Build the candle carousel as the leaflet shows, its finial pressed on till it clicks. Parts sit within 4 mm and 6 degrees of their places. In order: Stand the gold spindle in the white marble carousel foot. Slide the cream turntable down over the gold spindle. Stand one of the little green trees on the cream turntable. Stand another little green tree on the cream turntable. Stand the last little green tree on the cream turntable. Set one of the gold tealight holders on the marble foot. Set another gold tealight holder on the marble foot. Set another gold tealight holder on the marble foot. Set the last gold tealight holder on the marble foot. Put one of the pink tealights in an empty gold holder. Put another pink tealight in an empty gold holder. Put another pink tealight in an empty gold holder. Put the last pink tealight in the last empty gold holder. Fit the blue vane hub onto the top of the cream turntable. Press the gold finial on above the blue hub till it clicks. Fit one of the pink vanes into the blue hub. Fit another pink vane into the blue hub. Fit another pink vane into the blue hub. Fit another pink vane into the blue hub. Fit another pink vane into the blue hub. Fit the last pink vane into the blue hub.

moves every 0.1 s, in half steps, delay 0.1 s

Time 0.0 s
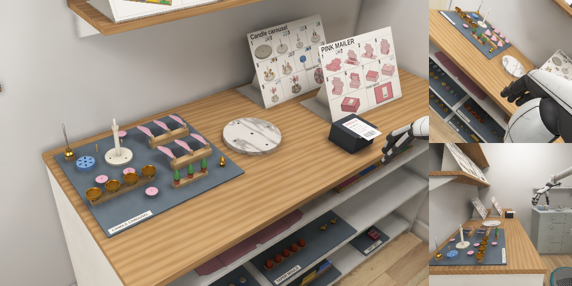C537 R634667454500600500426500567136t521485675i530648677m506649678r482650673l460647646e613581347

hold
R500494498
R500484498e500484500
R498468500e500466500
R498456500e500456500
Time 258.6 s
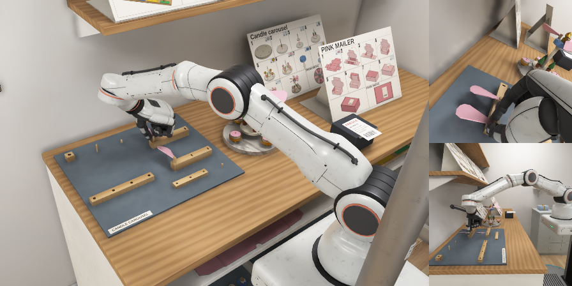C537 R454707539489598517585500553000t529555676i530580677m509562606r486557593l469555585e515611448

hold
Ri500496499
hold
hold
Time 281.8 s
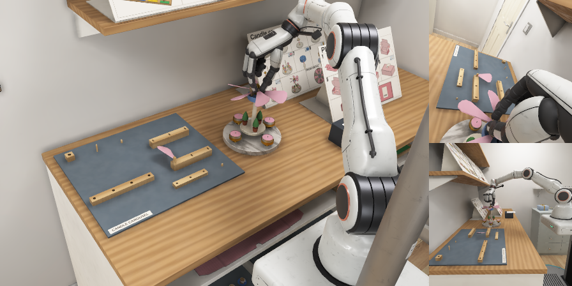C537 R541667557493599488402491482000t530557676i530581678m509562606r486557593l469555585e580593473

hold
hold
hold
Rt502494502i500502500
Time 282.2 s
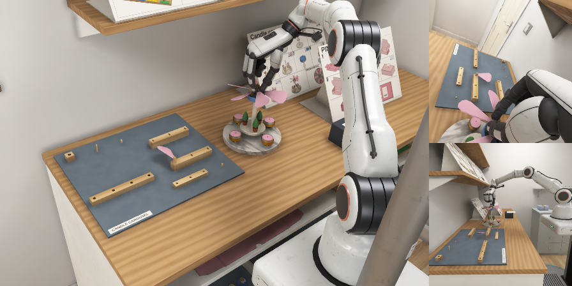C537 R541667557493599489402491482000t530557676i530581678m509562606r486557593l469555585e580592472

Rt503492502
Rt503491502
Rt500498500i500502500
Rt497503499
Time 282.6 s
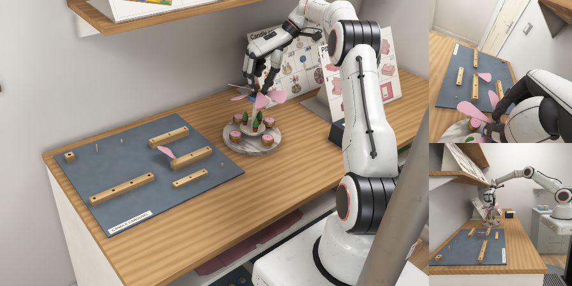C537 R541667557493599489402491482002t533549678i530583678m509562606r486557593l469555585e580592472

Rt497505499
hold
Rt499502500
hold
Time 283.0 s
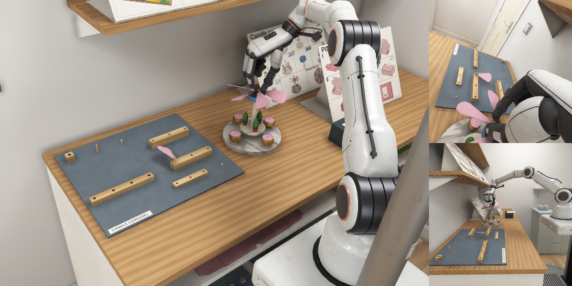C537 R541667557493599489402491482000t531553677i530584678m509562606r486557593l469555585e580592472

Rt499501500
hold
hold
hold
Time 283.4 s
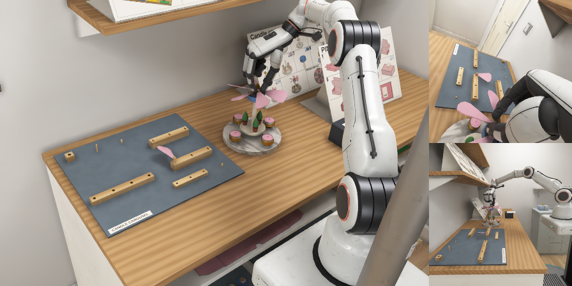C537 R541667557493599489402491482000t530554677i530584678m509562606r486557593l469555585e580592472

hold
R500496496
R500482496
R498470496
R488474497
R480488496
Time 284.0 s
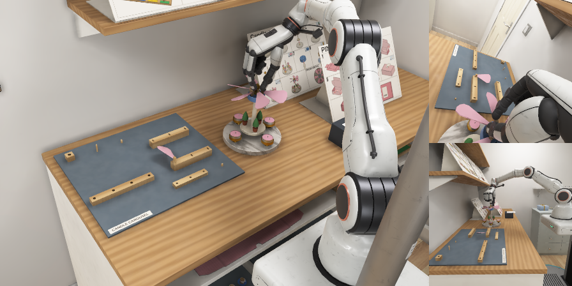C537 R541663557493599490402491482000t530554677i530584678m509562606r486557593l469555585e579591472

R482498496
R489502495t499500500
R496508496
R500512496
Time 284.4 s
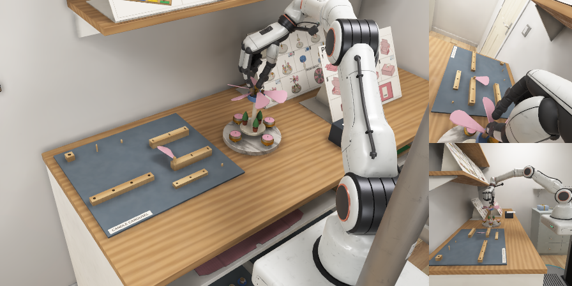C537 R537663557493599490402491482000t529554677i530584678m509562606r486557593l470555585e578591472

R500514496
R502512498
R502506498
Rt501500500
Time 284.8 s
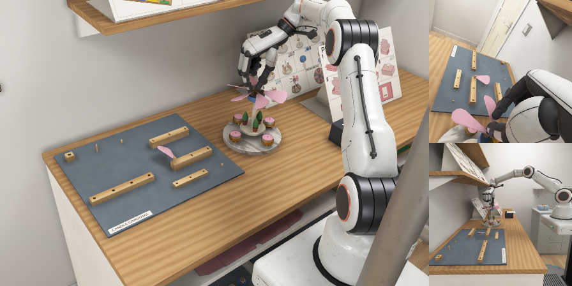C537 R537666556493599489402491482000t529555677i530584678m509562606r486557593l469555585e578591472

R500498498
R500490498t500498500
R500478498t500498500
R502472498
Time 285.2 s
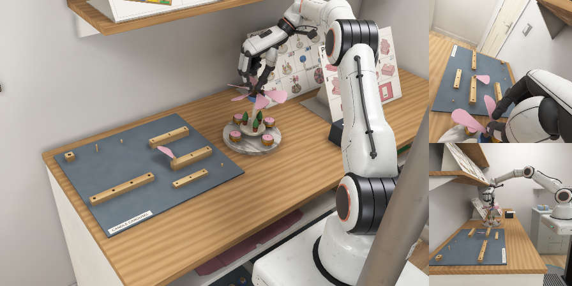C537 R537665557493599489402491482000t530555677i530584678m509562606r486557593l469555585e578591472

R502480496t499500500
hold
hold
hold
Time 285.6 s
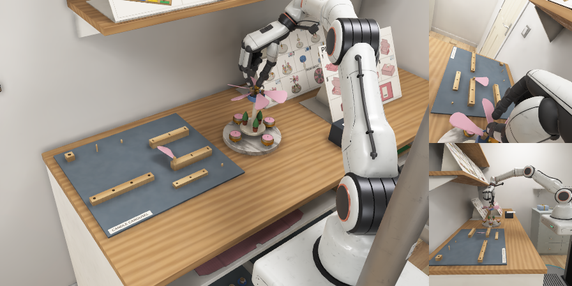C537 R537662556493599490402491482000t529554677i530584678m509562606r486557593l469555585e578590471

Rt501497500
R500498498
Rt501497500
Rt500496500
Rt500496500
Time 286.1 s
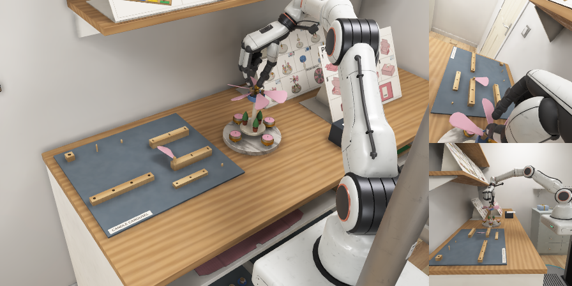C537 R537662557493599489402491482000t530552677i530584678m509562606r486557593l469555585e578590472

hold
hold
hold
hold
R485488485
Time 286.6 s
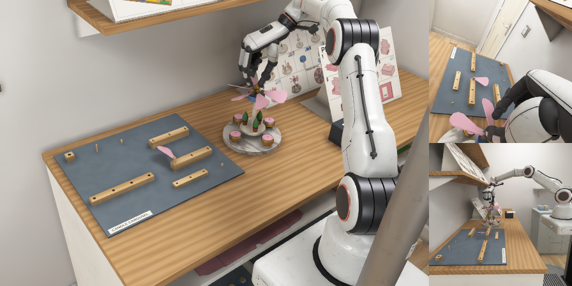C537 R537662557493599489402491482004t529548677i530584678m509562606r486557593l469555585e578590472

R467480471502498500500
R448474457504494500500
R435478448506490499500
R422494441508488499500
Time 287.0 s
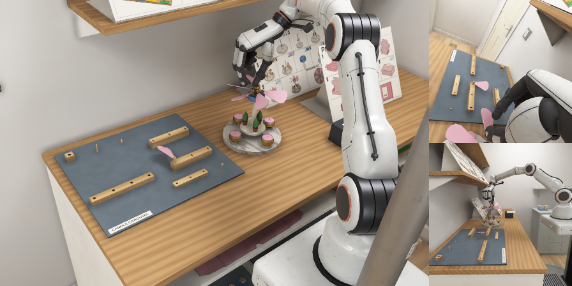C537 R531659552493599491402491480004t529548677i530584678m509562606r486557593l469555585e576585467

R411512434510484501500
R411532432510480503500
R417546434510480503500
R419558435511480505500
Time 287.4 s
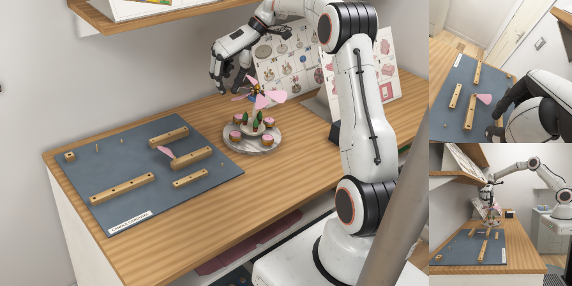C537 R512661539494600497405493468004t529548677i530584678m509562606r486557593l470555585e568577458

R424562439513480505500
R428570443513478507500
R430574444513476507500
R435576450513478507500
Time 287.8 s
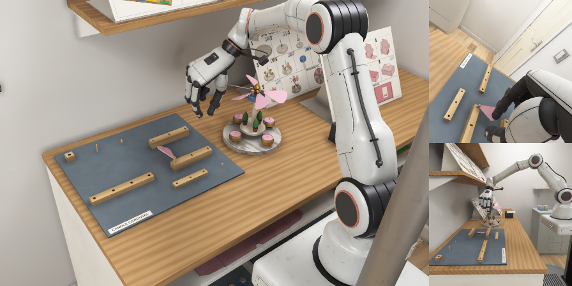C537 R493677525491599506413495451004t529548677i530584678m509562606r486557593l470555585e559576454

R437578452511478509500
R444572457509480507500
R453560468509486507500
R462546478507492505500
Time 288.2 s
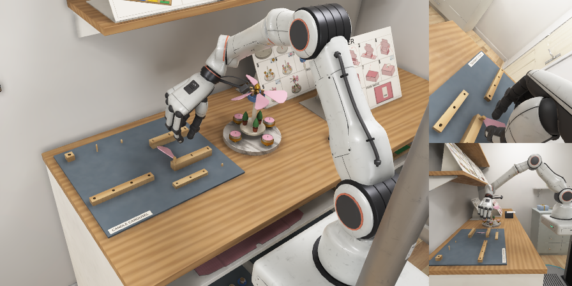C537 R480692517487599511421496439004t529548677i530584678m509562606r486557593l469555585e553579454

R470536485502496504500
R483520492
hold
hold
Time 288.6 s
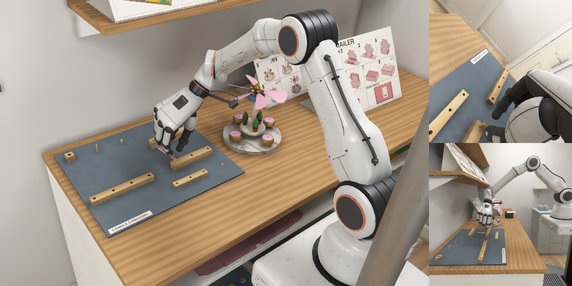C537 R473700514485598513423497436004t529548677i530584678m509562606r486557593l469555585e549582455

hold
hold
hold
R504498500
R504498502
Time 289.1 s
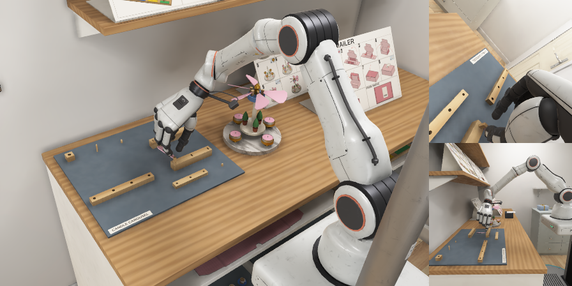C537 R473700514484598513423496436004t529548677i530584678m509562606r486557593l469555585e549582455

hold
hold
hold
R502514498500498500500
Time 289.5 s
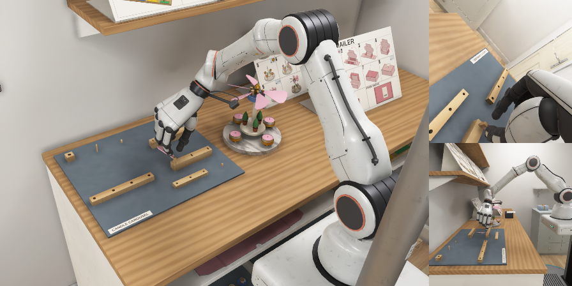C537 R473700514484598513423496436004t529548677i530584678m509562606r486557593l469555585e549582456

R502530500
R502532500
R502522500
R502510498
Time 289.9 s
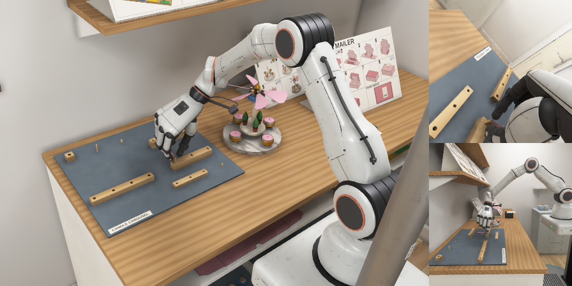C537 R474706514484598512424496435004t529548677i530584678m509562606r486557593l469555585e548585458

hold
hold
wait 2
Rt499505500i500496499
hold
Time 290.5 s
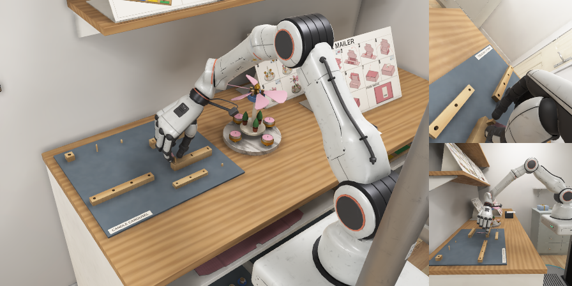C537 R473707514484598513424496435003t529549677i530583678m509562606r486557593l469555585e548585458

Rt499506499i500496499
Rt501507498i500496498
Rt501507498i500496498
Rt502507498i500496498
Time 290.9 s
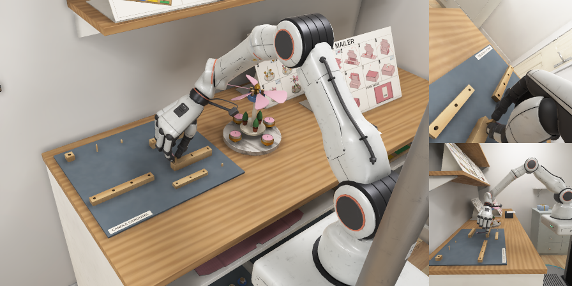C537 R473707514484598513424496435000t529554676i530580676m509562606r486557593l469555585e548585458

Rt502507498
hold
hold
R502494500
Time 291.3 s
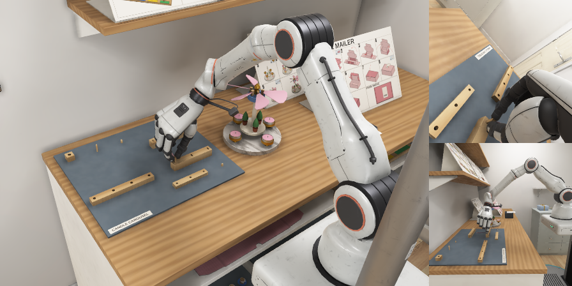C537 R473707514484598513424496435000t530556676i531581676m509562606r486557593l469555585e548585458

R502490500
R502484498
R502480498
R502478498
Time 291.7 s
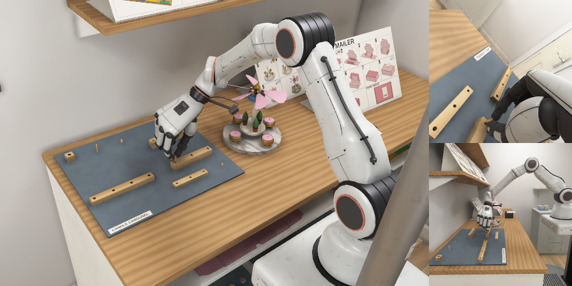C537 R474705514484598513424496435000t530556676i531581676m509562606r486557593l469555585e548584457

R502478500
R502484500
hold
hold
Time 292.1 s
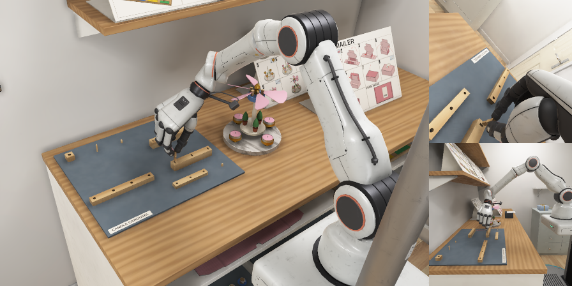C537 R474701514484598513424496435000t530556676i531581676m509562606r486557593l469555585e549582456

hold
R502480500
R504462502500502500500
R513444509500508500500
R524436518500516500500
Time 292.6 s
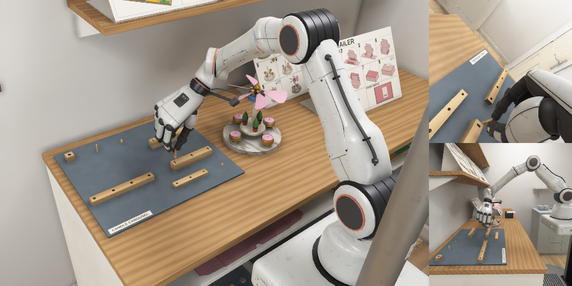C537 R474696515484598513423496436000t530556676i531581676m509562606r486557593l470555585e551579454

R537424533500528502500
R550422543500540502500
R562424554500548502500
R570428558500552502500
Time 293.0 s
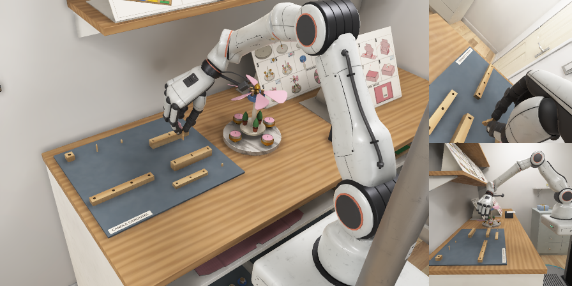C537 R481682522486598516412495453000t530556676i531581676m509562606r486557593l469555585e558572449

R576434561502554502500
R576440561502552502500
R580442561502552502500
R582446560504552502500
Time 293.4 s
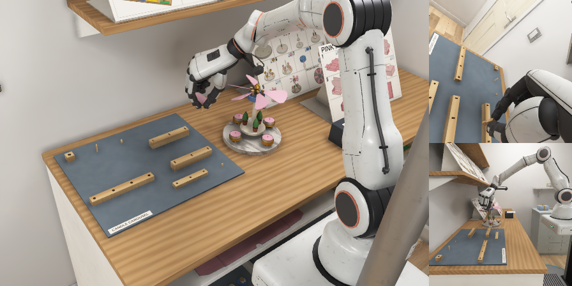C537 R500666537492598521400493496000t530556676i531581676m509562606r486557593l469555585e569564439

R584448560504552500500
R588450560504552500500
R592454559506552499500
R592460555506552499500
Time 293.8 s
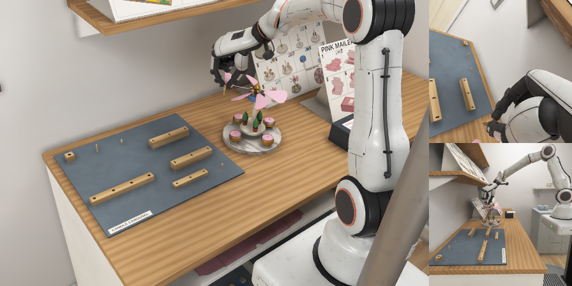C537 R517656549498597523405491530000t530556676i531581676m509562606r486557593l469555585e574561434

R591468551504550498500
R587478548504544498500
R576496539504538498500
R559516526504530498500
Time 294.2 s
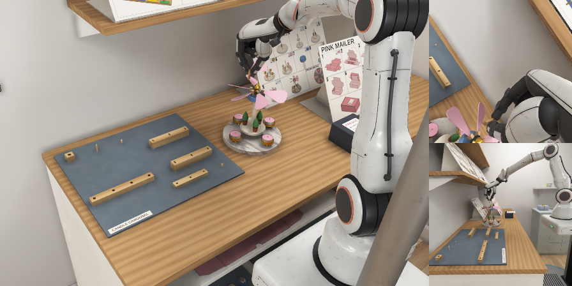C537 R539649561507597523424490565000t530556676i531581676m509562606r486557593l469555585e578559430

R538540514504522496500
R520556504504514496500
R504556498504508498500
R497546494502504498500
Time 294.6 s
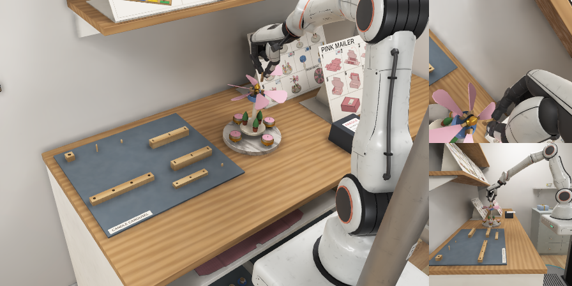C537 R547658564511597523435490575000t530556676i531581676m509562606r486557593l469555585e578560432

R495524494
hold
hold
hold
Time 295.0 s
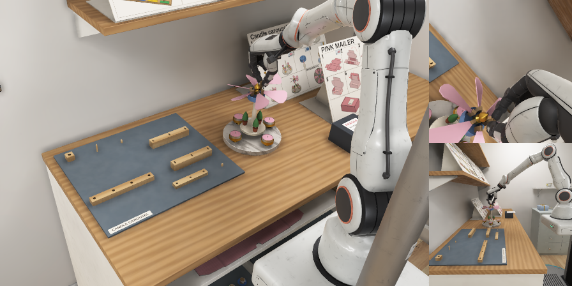C537 R546663564512596523436490576000t530556676i531581676m509562606r486557593l470555585e577560433

hold
hold
hold
R500498498
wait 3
R500500500496500498500
R500502502492500497500
R500504502489498495500
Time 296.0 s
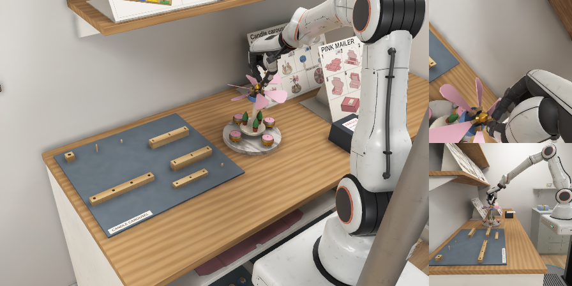C537 R546663564513597522435492576000t530556676i531581676m509562606r486557593l469555585e577561435

R500504502492498497500
R500504500494500499500
R502504498
R500506498
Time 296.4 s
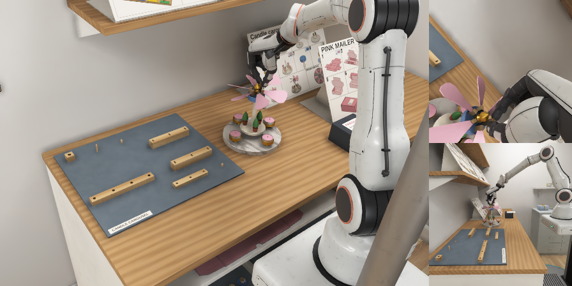C537 R546665564515598516435498576000t530556676i531581676m509562606r486557593l470555585e576562438

R500506498
hold
hold
hold
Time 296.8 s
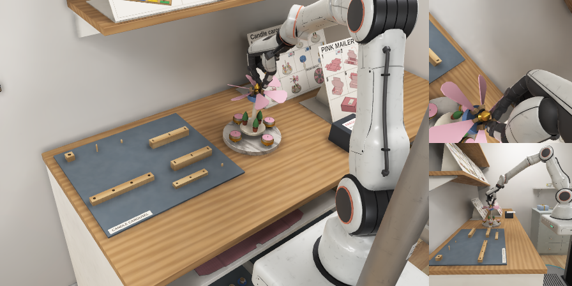C537 R546666564515598516435498576000t530556676i531580676m509562606r486557593l470555585e576562438

R502490498
R502482498
R502484498
hold
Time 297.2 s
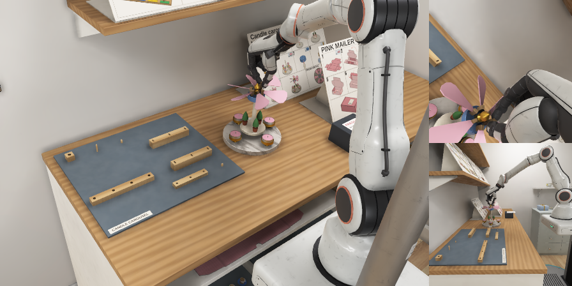C537 R546664564515598516435498576000t530556676i531580676m509562606r486557593l470555585e576562437

hold
R500502496503500494500
R495504494505500487500
R493506495505500489500
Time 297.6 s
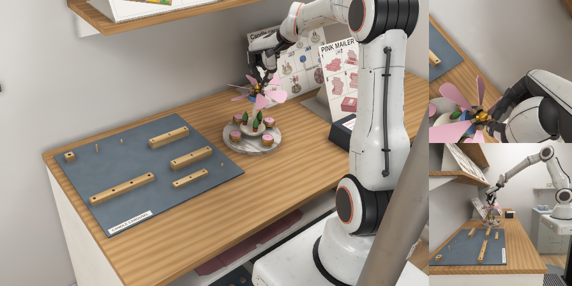C537 R546664564517597517435498576000t530556676i531580676m509562606r486557593l469555585e576562437

R496506496505500493500
R502508498
R502506498
R502506498
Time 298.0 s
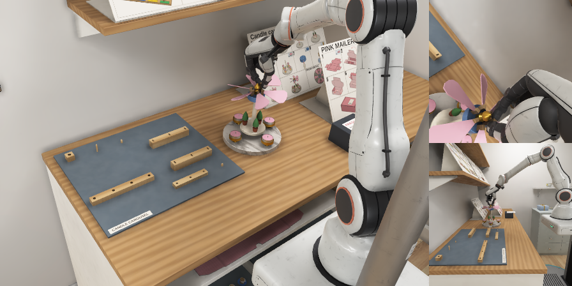C537 R545666564522595520435499576000t530556676i531580676m509562606r486557593l469555585e575562436

hold
hold
R500502496
R500500496
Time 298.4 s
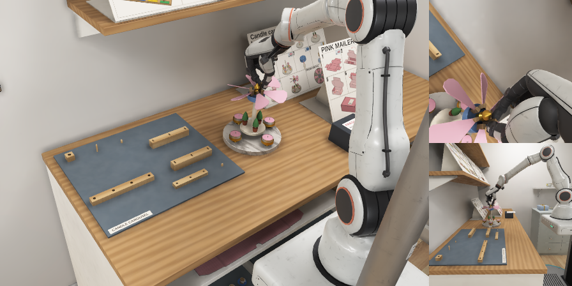C537 R546666564522595520435499576000t530556676i530580676m509562606r486557593l469555585e575562436

R500492496
R500484498
R500484498
R502492498
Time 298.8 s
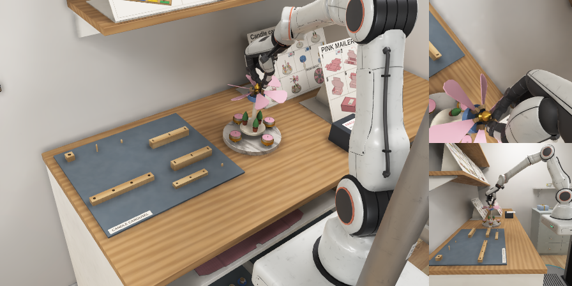C537 R545664564522596520435499576000t530556676i531581676m509562606r486557593l469555585e575561436

hold
hold
R502480500
R502462500500498500500
